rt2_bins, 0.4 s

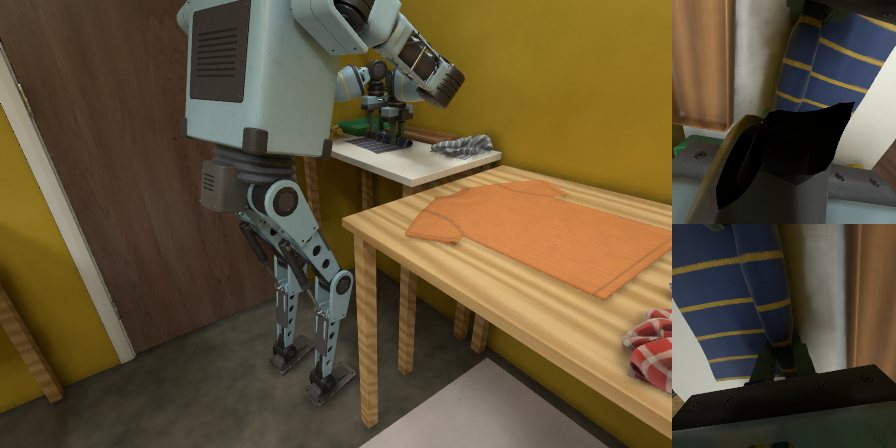R 483 -60 817, 0 1 -100, 97 -25 0, 23. L 518 60 846, 0 0 -100, -96 27 0, 35. Base. Camera -597 -796 1127, 63 63 -44, 69 -73 -6

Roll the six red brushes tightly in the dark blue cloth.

0 128 128 128 128 128 128 205 115 135 142 128 128 128 174 128 128 128
